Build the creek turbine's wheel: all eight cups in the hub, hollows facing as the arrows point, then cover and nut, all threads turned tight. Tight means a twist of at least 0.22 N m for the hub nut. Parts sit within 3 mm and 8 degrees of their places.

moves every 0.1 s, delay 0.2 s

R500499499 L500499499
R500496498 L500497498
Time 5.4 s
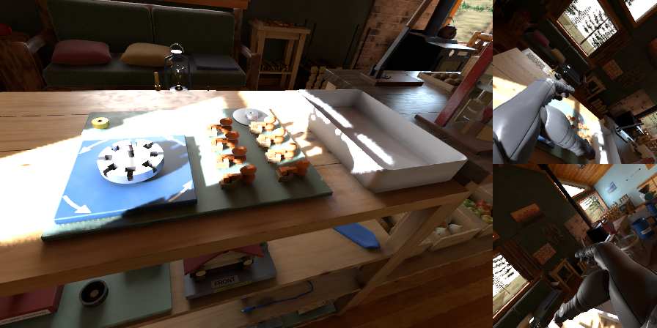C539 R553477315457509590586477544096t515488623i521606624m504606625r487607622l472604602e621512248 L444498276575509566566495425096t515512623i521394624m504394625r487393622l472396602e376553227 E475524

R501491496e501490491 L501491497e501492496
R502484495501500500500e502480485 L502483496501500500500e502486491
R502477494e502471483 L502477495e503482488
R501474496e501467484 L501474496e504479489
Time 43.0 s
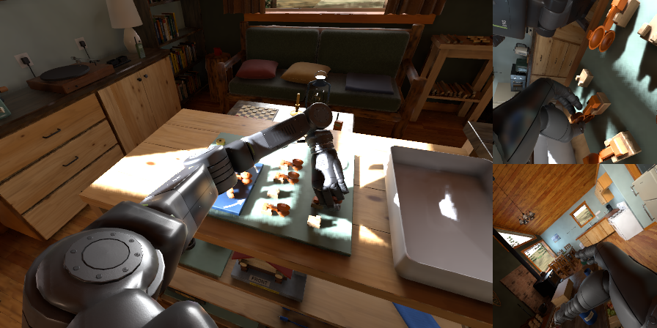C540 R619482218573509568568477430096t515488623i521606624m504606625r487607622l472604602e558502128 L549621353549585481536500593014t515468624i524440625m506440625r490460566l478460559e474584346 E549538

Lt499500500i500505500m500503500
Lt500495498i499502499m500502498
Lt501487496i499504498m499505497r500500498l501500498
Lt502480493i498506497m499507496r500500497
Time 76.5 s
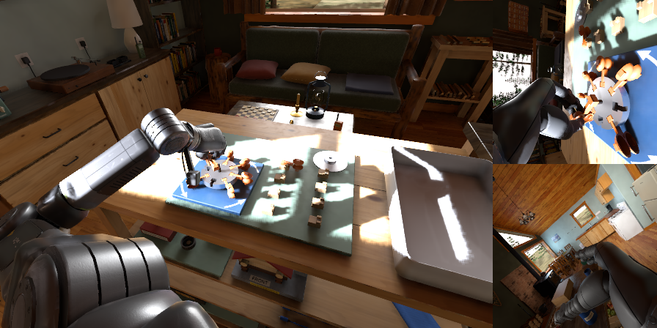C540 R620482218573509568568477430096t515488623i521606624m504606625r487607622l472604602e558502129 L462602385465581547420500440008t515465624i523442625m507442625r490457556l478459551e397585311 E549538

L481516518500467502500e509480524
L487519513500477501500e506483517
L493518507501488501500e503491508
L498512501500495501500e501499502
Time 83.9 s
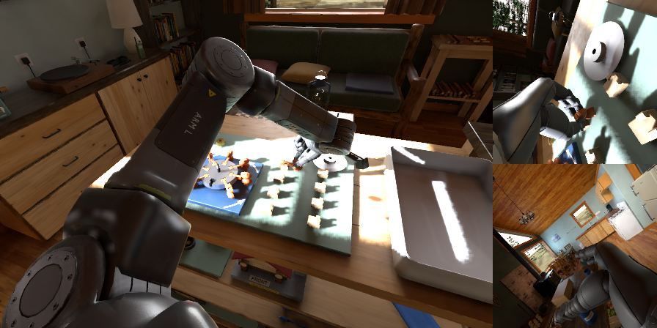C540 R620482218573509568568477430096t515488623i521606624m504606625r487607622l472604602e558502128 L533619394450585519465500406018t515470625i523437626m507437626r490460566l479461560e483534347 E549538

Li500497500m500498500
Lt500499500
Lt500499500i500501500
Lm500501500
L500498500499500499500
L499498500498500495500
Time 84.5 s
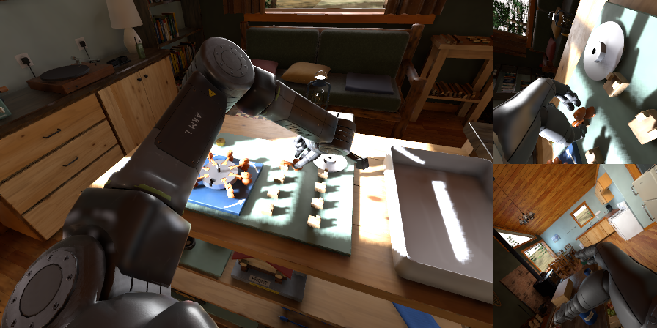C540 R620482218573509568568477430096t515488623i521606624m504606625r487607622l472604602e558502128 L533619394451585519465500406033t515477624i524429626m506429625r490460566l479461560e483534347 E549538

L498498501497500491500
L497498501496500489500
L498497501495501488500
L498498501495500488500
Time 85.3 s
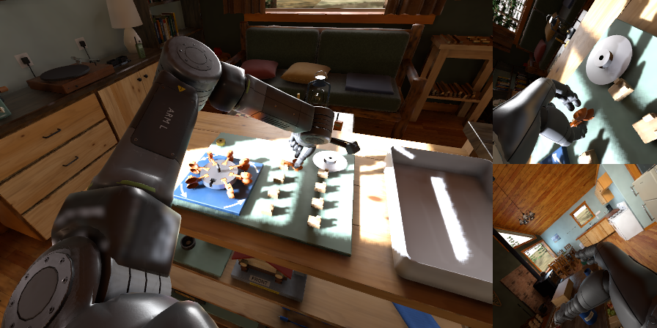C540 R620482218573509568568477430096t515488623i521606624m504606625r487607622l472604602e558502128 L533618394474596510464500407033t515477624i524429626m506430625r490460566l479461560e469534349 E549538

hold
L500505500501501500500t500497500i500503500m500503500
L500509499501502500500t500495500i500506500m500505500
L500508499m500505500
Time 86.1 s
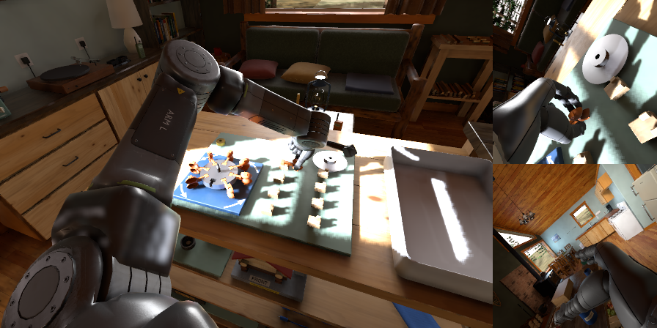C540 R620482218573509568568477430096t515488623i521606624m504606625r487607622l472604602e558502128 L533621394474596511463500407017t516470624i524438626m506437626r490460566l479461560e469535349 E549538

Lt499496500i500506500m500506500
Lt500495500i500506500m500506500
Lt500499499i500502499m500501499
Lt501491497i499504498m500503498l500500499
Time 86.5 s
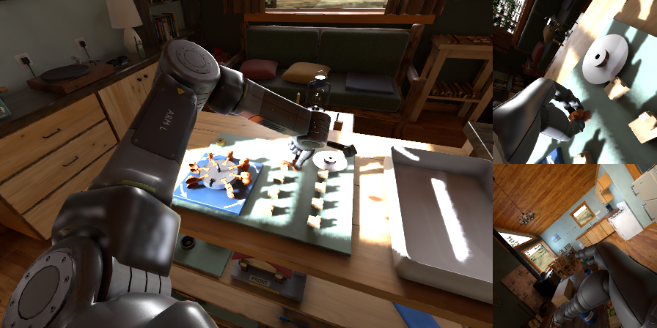C540 R620482218573509568568477430096t515488623i521606624m504606625r487607622l472604602e558502128 L533621394475596511463500407011t515468625i524443626m506442626r490460566l479461560e469535349 E549538

Lt502484494i498506497m499506496r500500497l500500497
Lt502480493i498509497m499508496l501500497
L500498500r500500497
L500489500i498510496m500508496r500500497l501499497
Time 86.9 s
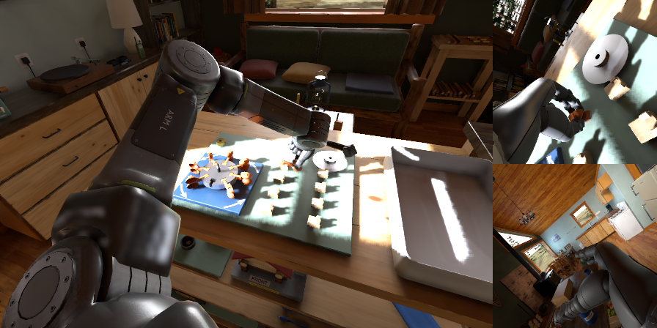C540 R620482218573509568568477430096t515488623i521606624m504606625r487607622l472604602e558502128 L533621394474596510463500407008t515466624i524443626m506442625r490460563l479461557e469535349 E549538

L498478499500502500500r500500497
L491467496500510499500
L482463492499519499500r500500497l500500498
L469467487499524499500
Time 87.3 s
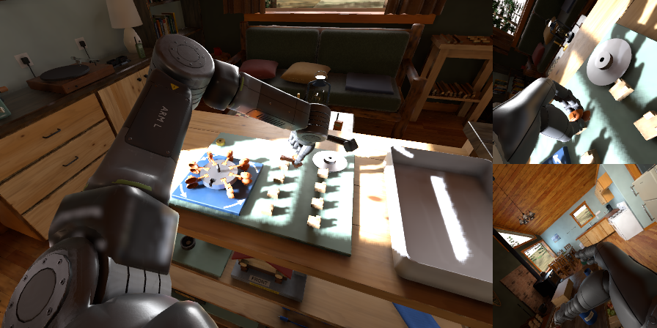C540 R620482218573509568568477430096t515488623i521606624m504606625r487607622l472604602e557502128 L530611393476596513454500411008t515466624i523444625m507442625r490460560l479460555e463531349 E549538

L459475483499526499500
L454483480498527499500r500499498l500499498
L453489479498527499500
L453494479498528499500
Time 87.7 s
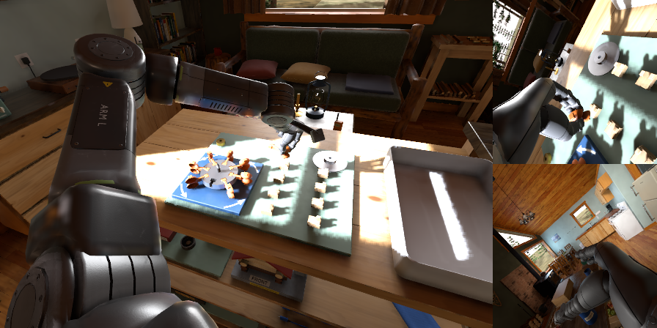C540 R620482218573509568568477430096t515488623i521606624m504606625r487607622l472604602e558502128 L516601387483597519427500432008t515466624i523444625m507442625r491460558l479460553e433533344 E549538

L454497479498528500500r499499499l500499499
L453500479498528500500e456583464
L453502479498528500500e471574462
L452503480498527501500r500498499
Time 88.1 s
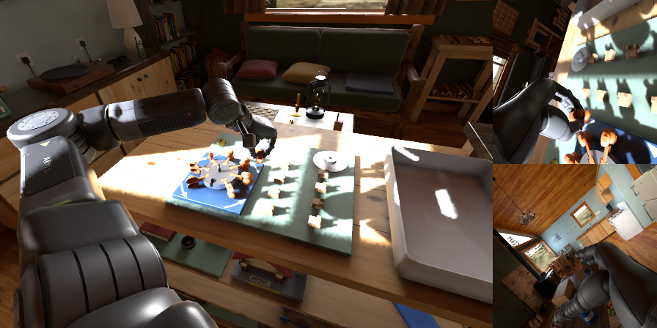C540 R619482218573509568568477430096t515488623i521606624m504606625r487607622l472604602e558502128 L494599377495597522404501472008t515466624i523444625m507442625r490459557l478459551e407564331 E549538

L454503480498527501500
L452507481497527502500
L454510482497526502500
L461514484498524501500
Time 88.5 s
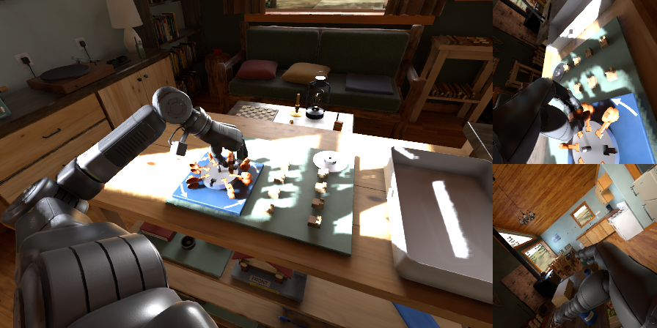C540 R620482218573509568568477430096t515488623i521606624m504606625r487607622l472604602e558502128 L477601370502598522400501506008t515466624i523444625m507442625r490457556l478459551e401585317 E549538

L469518487498520501500
L480520493498512502500
L490519497498506502500
L497511499
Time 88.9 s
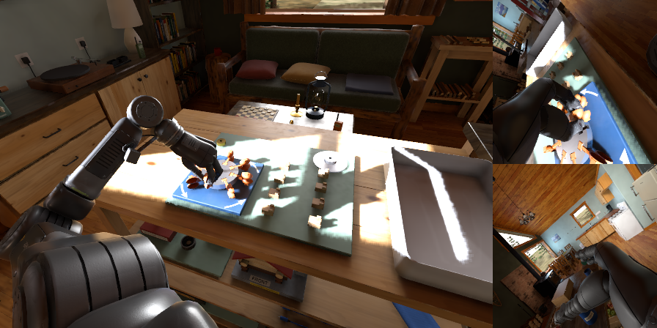C540 R620482218573509568568477430096t515488623i521606624m504606625r487607622l472604602e559502128 L463610364508598519406501535008t515466624i523444625m507442625r490457556l478459551e400591310 E549538

hold
L501500500
hold
hold
hold
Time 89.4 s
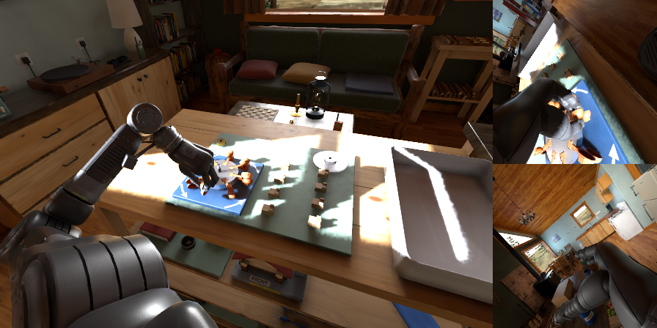C540 R620482218573509568568477430096t515488623i521606624m504606625r487607622l472604602e558502128 L463612364507598517407500536008t515466624i523444625m507442625r490457556l478459551e399592309 E549538

L502499500
hold
L502499500
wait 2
L503501501499497498500
L504502501498493496500e498504493
L503503500
L501503500
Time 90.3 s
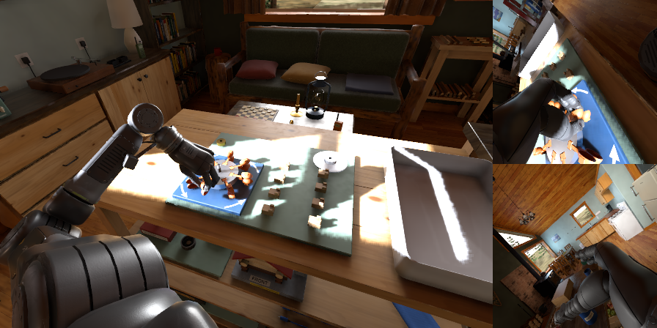C540 R620482218573509568568477430096t515488623i521606624m504606625r487607622l472604602e558502128 L464612364509598517405503533008t515466624i523444625m507442625r490457556l478459551e399592308 E549538

L501504500501500500500
L501505500502500500500
L501506499502500499500
L501506500502500499500
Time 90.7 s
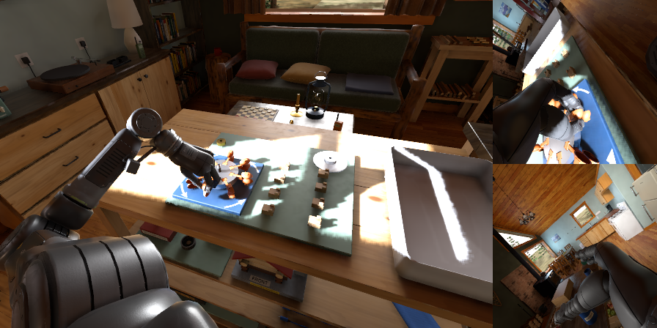C540 R620482218573509568568477430096t515488623i521606624m504606625r487607622l472604602e558502128 L464614364510598517405504530008t515466624i523444625m507442625r490457556l478459551e399593306 E549538

L501506500502500499500
L501504500502500500500
L502503500502500500500
hold
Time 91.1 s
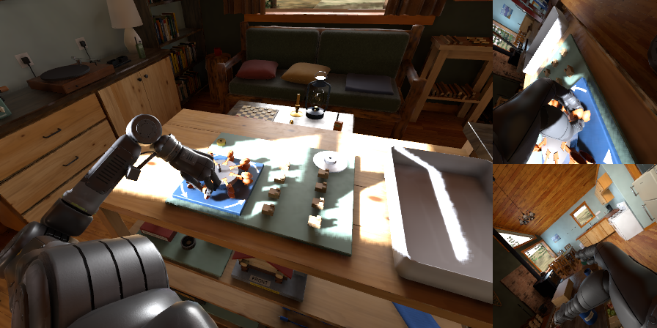C540 R620482218573509568568477430096t515488623i521606624m504606625r487607622l472604602e559502129 L464617364511597520405505530008t515466624i523444625m507442625r490457556l478459551e399596304 E549538

hold
L501499501
hold
Le506509500
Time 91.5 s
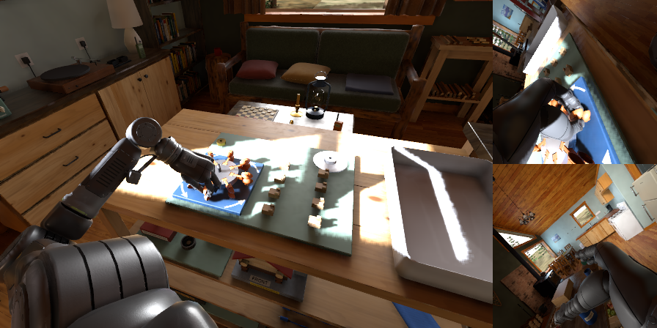C540 R620482218573509568568477430096t515488623i521606624m504606625r487607622l472604602e559502129 L464617364511597521405504530008t515466624i523444625m507443625r490457556l478459551e399596304 E549538

Le513518500
Le517521501
Le518521501
Lt502485495i499508497m499507497e518520502
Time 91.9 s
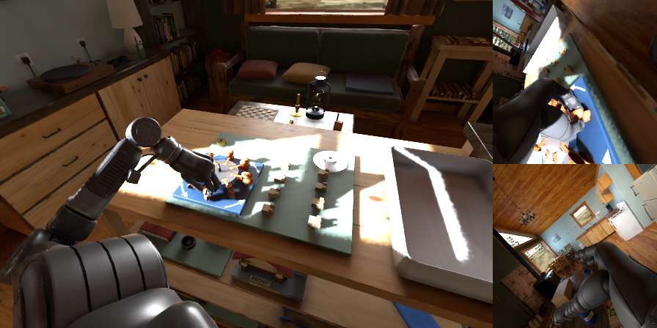C539 R620482218573509568568477430096t515488623i521606624m504606625r487607622l472604602e559501129 L464617364511597522405504530008t515466624i523444625m507443625r490457556l478459551e403602304 E549538

Lt501494498i500503499m500503499
L501500500t500501500i500499500m500499500e506506500
L501500500
Lt500501500i499498500m500498500
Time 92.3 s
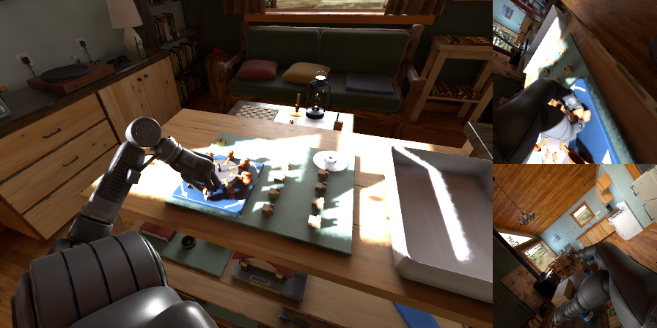C540 R620482218573509568568477430096t515488623i521606624m504606625r487607622l472604602e558502129 L464617364511597522405504530010t515467624i524443626m507442625r490457556l478459551e408607304 E549538

Lt500502500i500498500m500498500
L501499501t500504500i500495500m500495500
L503488501t500510500i500488500m500489500r500503503l501502503
L506475502499499500500t500514500i500484500m500485500r500502506l500502505e490481512
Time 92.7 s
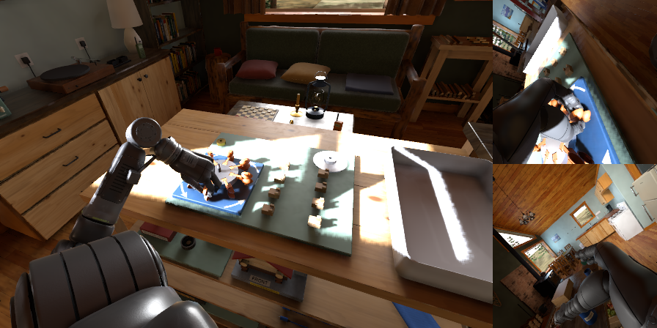C540 R620482218573509568568477430096t515488623i521606624m504606625r487607622l472604602e558502129 L464617364511597521405504530015t515470624i523440626m507439625r490457556l478459551e409607304 E549538

L521471508499494501500t500518500i500482500m500482500r500501505l500501504e491474520
L538477515498488501500t500512500i500486500m500487500r500500503l500501502e500476528
L550483520497484501500r500500502l500500502e511481533
L554490522496482501500r500500502e516481535
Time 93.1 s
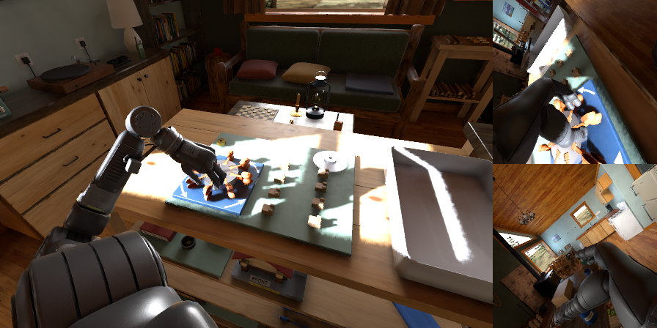C539 R620482218573509568568477430096t515488623i521606624m504606625r487607622l472604602e559502129 L470608367509597521403504524048t515485624i523423626m507422625r490459561l478460555e407598313 E549538

L556492523497482500500r500500502
L556495522497482500500r500500502l501500502
L552497521497482500500r500500502
L546498519498484499500r500500502e524481527
